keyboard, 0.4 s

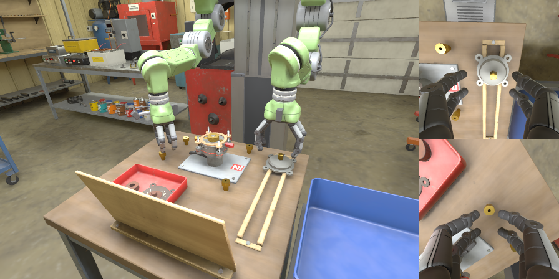R -166 376 686, 0 100 0, -37 0 93, 32, tips 19 -24 146, 18 24 147, -18 24 146, -18 -24 147. L 184 354 596, -1 100 1, 89 1 -45, 80, tips 18 49 147, 18 -48 147, -18 -48 147, -18 48 147. Base. Camera 1251, -3 47 88, 100 5 0

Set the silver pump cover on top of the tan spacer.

R> x1 L> d8 f26 s1
